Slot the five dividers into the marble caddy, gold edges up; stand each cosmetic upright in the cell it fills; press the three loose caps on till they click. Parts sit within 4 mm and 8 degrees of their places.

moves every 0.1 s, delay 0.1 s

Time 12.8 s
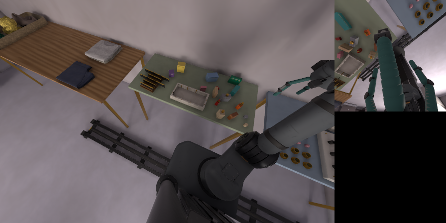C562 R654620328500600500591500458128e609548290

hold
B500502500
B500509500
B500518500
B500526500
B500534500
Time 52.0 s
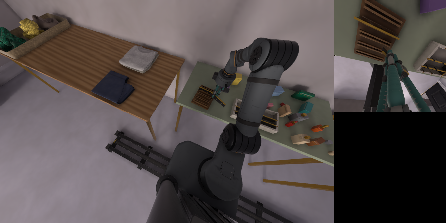C562 R588668370498600497583503556011e579558327

R551497485499523500500
R550497484498523500500
R551497485498524499500
R551497485498524498500
R551497485499523499500
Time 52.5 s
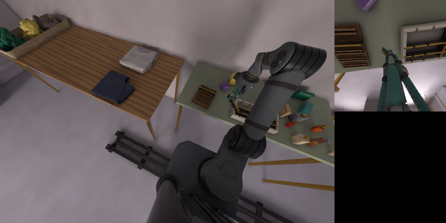C562 R616666362497600495599503514011e595559321

R551498484499524499500
R551499484498524499500
R549502485498523498500
R546504487499521498500
R534508490499516499500
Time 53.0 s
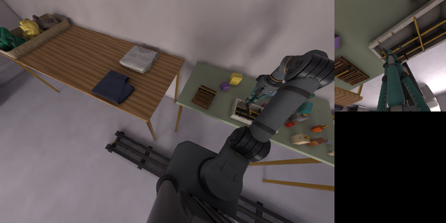C562 R643666353496600493595502469011e611565317

R522510493499510499500
R510507497500505499500
hold
R500499500
hold
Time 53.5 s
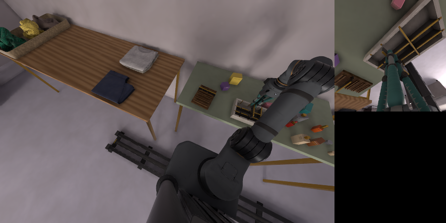C562 R651669351496600494590501457011e618570316

R500501500
R500504500
R499506501499500500500
R500508501
R500509501
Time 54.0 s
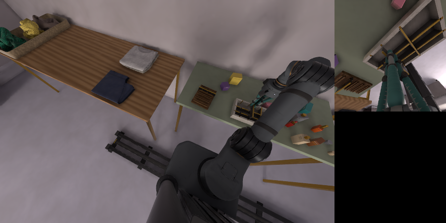C562 R651671351496600493590501457011e618571317

R501507501
R501505502
R501505502
R500507501501500499500
R500509500504500498500
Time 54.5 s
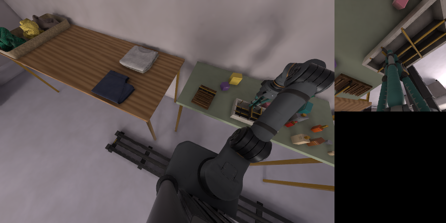C562 R651675351496600493590500457011e619574318

R499510499507500497500
R500511499505500498500
R500512500
R500510500
R500505500
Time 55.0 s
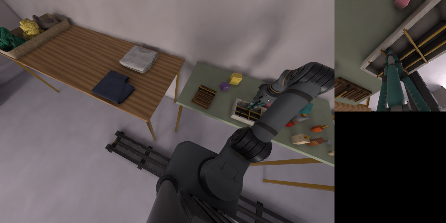C562 R651681351499600499590501457011e619571316

hold
hold
hold
R500500500500500500511
hold
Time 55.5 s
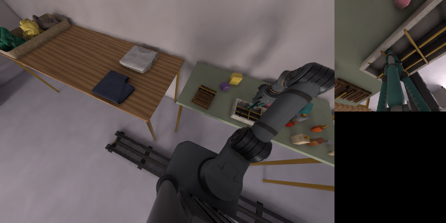C562 R651681351499600499590501457011e619572317

hold
hold
hold
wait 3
R500490500
R498479501500501500507
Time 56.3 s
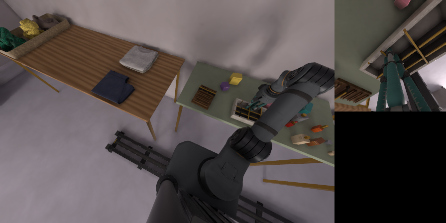C562 R651681351499600499590501457022e619572317

R491473504500506500500
R483474508500512500500
R471480515500521500500
R461488520499529500500
R456494523499532500500
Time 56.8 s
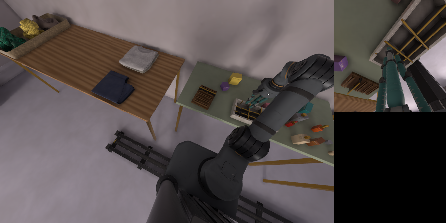C562 R644669355499600500581501441029e612564316

R455497523500532500500
R456498523500532500500
R457499523500533500500
R457500523500533500500
R456501522500532500500
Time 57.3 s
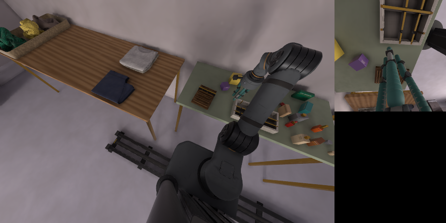C562 R620667367500600500532500405029e595561324

R456501522500532500500
R456502523500533500500
R458504523501532500500
R461506521501530500500
R469510516501523501500
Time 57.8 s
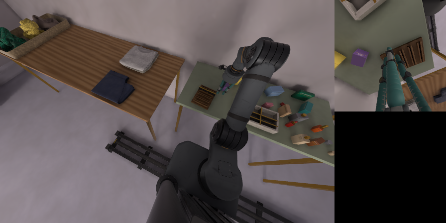C562 R596668379500600500471500404029e579563333

R480511511500515500500
R492507505500507500500
hold
hold
hold
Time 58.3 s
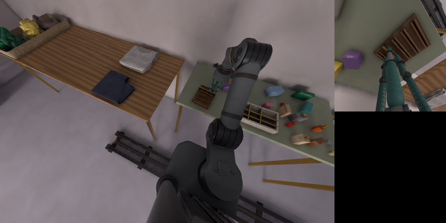C563 R586672385500600500448500414029e573566337

hold
R501503499
R502506497
R502510498
R501513499
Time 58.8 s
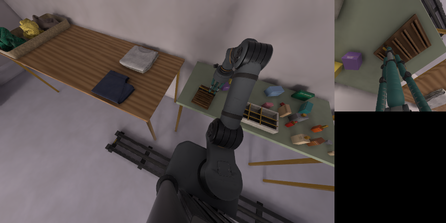C562 R587673384500600500449500414029e573566337

R500514500
R499513500
R500509500
R500504500500500500478
hold
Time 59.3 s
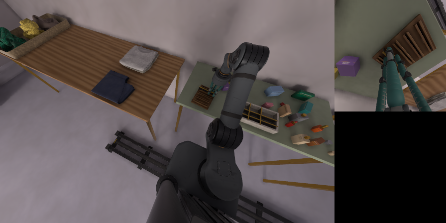C562 R587680384500600500449500414029e574569339

R500501500
hold
hold
hold
hold
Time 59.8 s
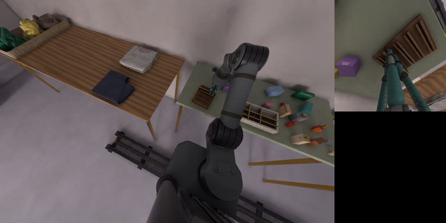C562 R587680384500600500449500414011e574570339

R500500500500500500495
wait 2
R500491500
R502481499500498500500
R511476494500490500500
R521478489499481501500
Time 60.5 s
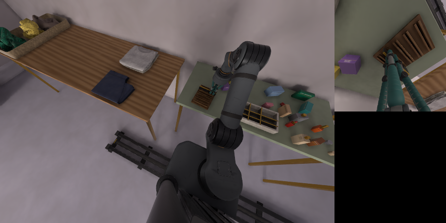C563 R587676383500600500450500414011e574567338

R529483486499474502500
R533489484499470501500
R532493483498470501500
R532495483498470501500
R533496483499469502500
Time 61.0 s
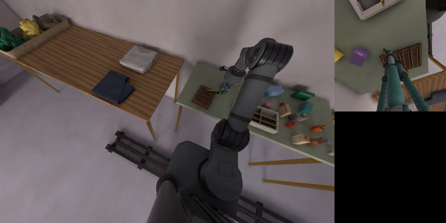C562 R602668376499600498495498400011e584563331

R534496483499469502500
R533497484499470502500
R532498484499470502500
R533499483500469502500
R533499483500469502500
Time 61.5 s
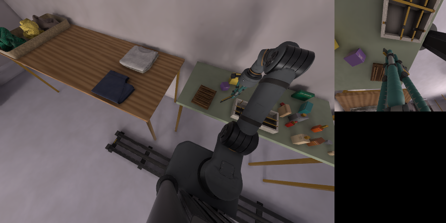C562 R620666367497600495551498414011e597564326

R533501483500470502500
R530504485500472502500
R523507489499478501500
R516509493500485500500
R507507496500493500500
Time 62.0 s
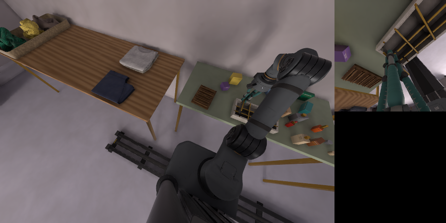C562 R637667359496600493587500451011e609567321

R502502499500498500500
hold
hold
R500503500
R500507501
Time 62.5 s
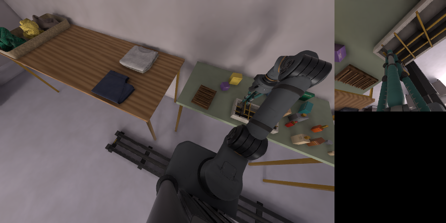C562 R639669358496600493590500457011e610568321

R500509501
R500509501
R501507501
R501505502
R501505502
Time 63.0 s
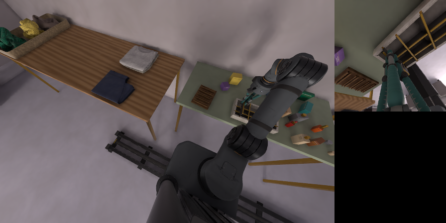C562 R639674358496600493590500457011e611570322

R500507501
R500509500504500498500
R500511499507500497500
R500510499505500498500
R500513500
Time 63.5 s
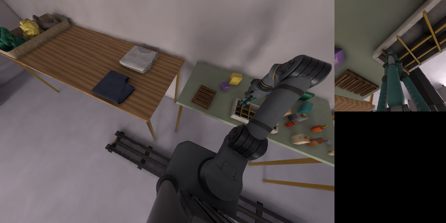C562 R639678358499600500590501457011e611569322

R500510501
R500505500
hold
hold
hold
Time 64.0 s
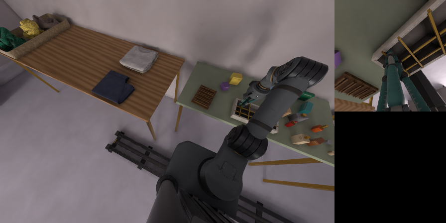C562 R639681358499600499590501457011e612571322

R500501500500500499511
hold
hold
hold
hold
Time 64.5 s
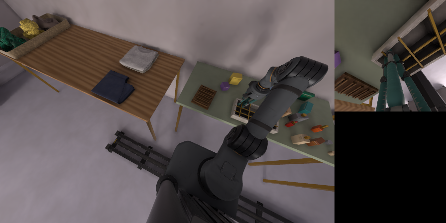C562 R639682358500600499590500457022e611570322

hold
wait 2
R500489500
R500478501500501501540
R497472507501504501540
R494472515502509500540
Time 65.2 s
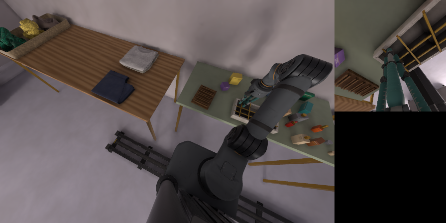C562 R639675359499600499590501456024e610568321

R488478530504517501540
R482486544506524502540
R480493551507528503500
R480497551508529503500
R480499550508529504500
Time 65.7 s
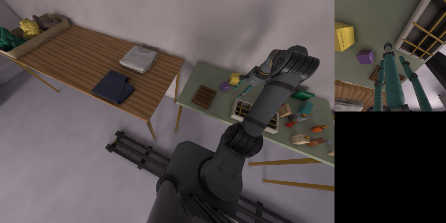C563 R630666379498600509565509425066e604568325

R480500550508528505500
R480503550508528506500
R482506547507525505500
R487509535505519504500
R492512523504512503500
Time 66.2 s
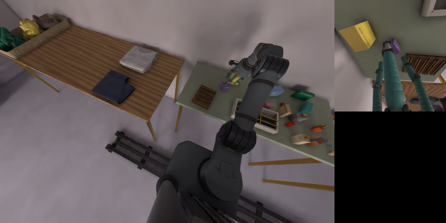C562 R620668405496597522519523405075e597578336

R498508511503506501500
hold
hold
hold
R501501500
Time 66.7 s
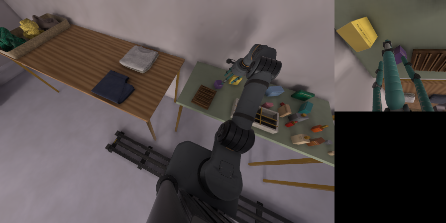C562 R618670409497597525511526404075e596582339

hold
R496499501
R489496504500499500500
R480493508
R473492511500498500500
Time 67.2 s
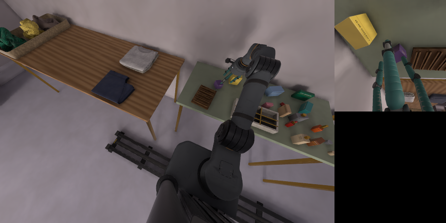C562 R615669410496597526512526404075e594582340

R474498510
R484507507500499500500
R493510503
R498506501
hold
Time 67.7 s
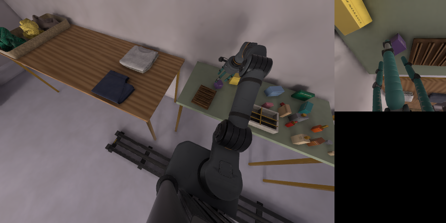C563 R606671414496597525514526404075e588582342

hold
hold
hold
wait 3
R501503500
R501506500
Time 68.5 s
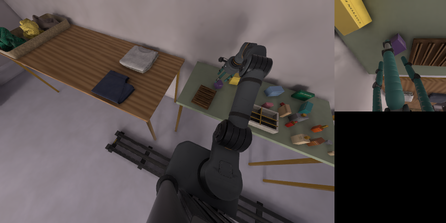C562 R606671414496597525514526404075e588582342

R501511500
R500513500
R500510500
R500505500500500500477
R500502500
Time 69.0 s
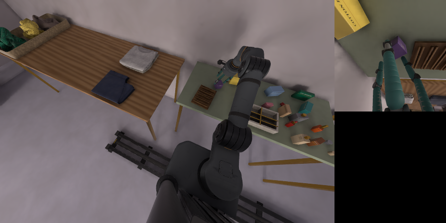C562 R606676413496597525514526404075e589584343

hold
hold
hold
R500500500
hold
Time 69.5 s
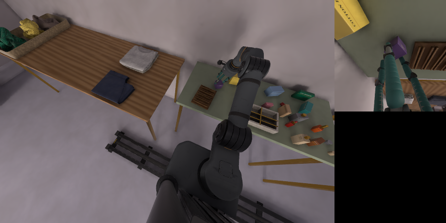C562 R606676414496597525514526404058e589585343

hold
R500500500500500500504
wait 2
R501491498500501500500
R504481494500502500500
R512476483500505500500
R521477471499508500500
R527480462499511500500
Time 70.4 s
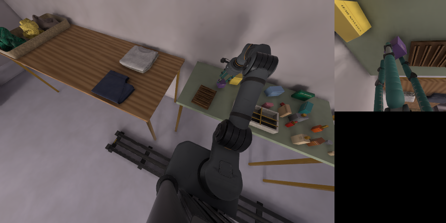C563 R610669408498597526508526404058e589578340

R528483459499512500500
R529486458499512501500
R529487458498512501500
R531489458499512500500
R530490457499513500500
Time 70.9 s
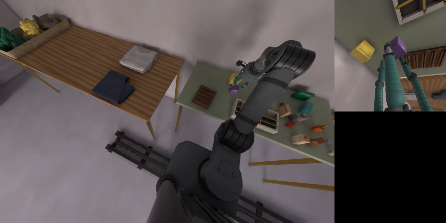C562 R626660386503597526486526404058e594562325

R529491457499513500500
R530493458499512500500
R530499459499512500500
R528505462500511500500
R519512474500508500500
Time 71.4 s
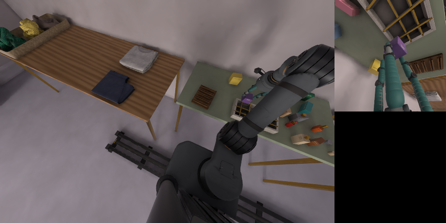C562 R642658364509597524465526410058e600554312

R510516485500505500500
R503511495
hold
hold
R499500500
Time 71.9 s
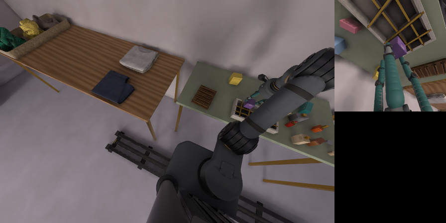C562 R646663358510596524459526413058e604555309

hold
R500502500499500500500
R500504501498500500500
R500507502498500500500
R500509501
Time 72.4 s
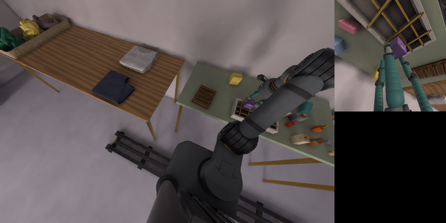C562 R646664358510597522459525412058e604556310

R500512500
R500514499
R500516500
R500517500
R500513500
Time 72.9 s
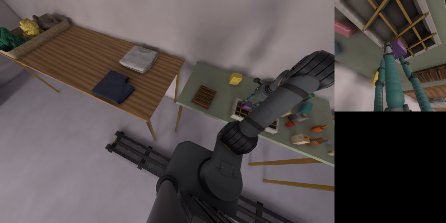C562 R646672359510597522459524412058e606559313

hold
R500501499
hold
hold
R500500500500500500510
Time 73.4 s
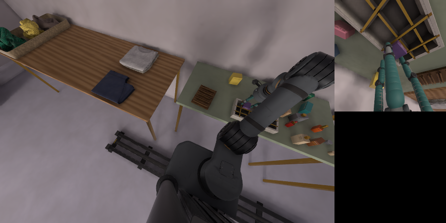C562 R646674358510597522459525412058e607561314

R500500500500500500508
hold
hold
hold
hold
R500491500
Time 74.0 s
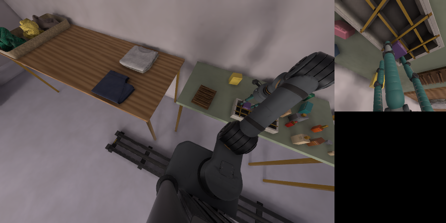C562 R646674358510597522459525412066e607561314

R500480500
R500469500
R500465499
R500469500
R500477500
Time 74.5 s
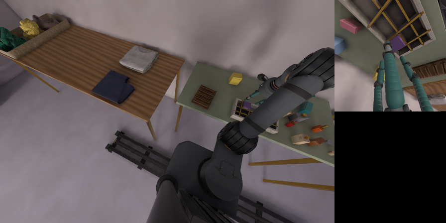C562 R646661358511597523459525412066e603555310

R500487500
hold
hold
hold
B500499500
B500493500
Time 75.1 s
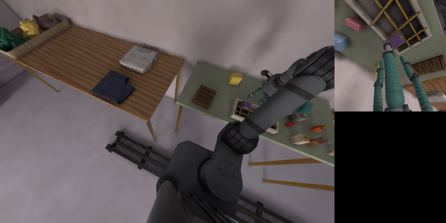C562 R646656358510597522459525412066e601553308

B500483500
B500471500
B500459500
B500449500
B500443500
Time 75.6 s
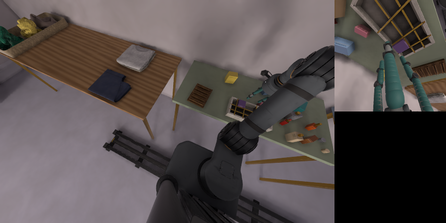C563 R647656358511597522459525412066e602553308

B499439501
B499437501
B500437500
B500440500
B500445500
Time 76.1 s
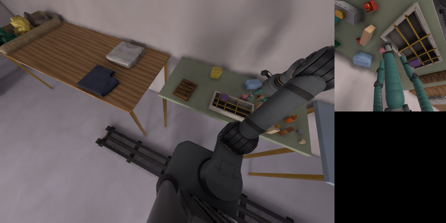C562 R646656358510597522459525412066e601553308

B500453500
B500462500
B500474500
B499485500
hold
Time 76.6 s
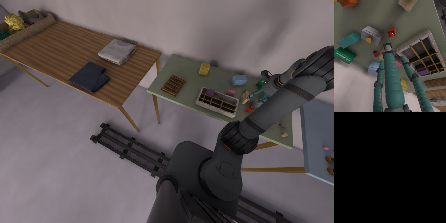C562 R646656358510597522459525412066e602553308

hold
hold
hold
hold
hold
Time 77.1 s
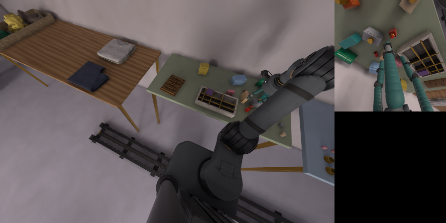C563 R646656358510597522459525412066e601553308

hold
R495503507498498500490
R488506515496495501500
R481509526494492501500
R477511532492490501500
